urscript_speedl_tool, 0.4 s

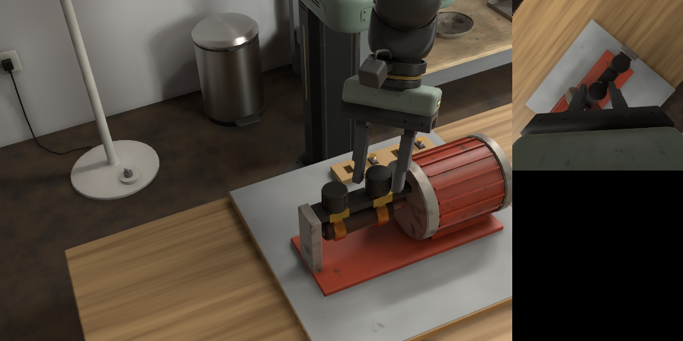R 107 568 628, -17 91 -37, -91 0 41, 41. Camera 706, -6 65 75, 100 8 0

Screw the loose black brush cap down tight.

speedl(in_tool([-0.001, -0.003, 0.001, 0.86, 0.01, -1.95]), a=5)
rq_move(160)
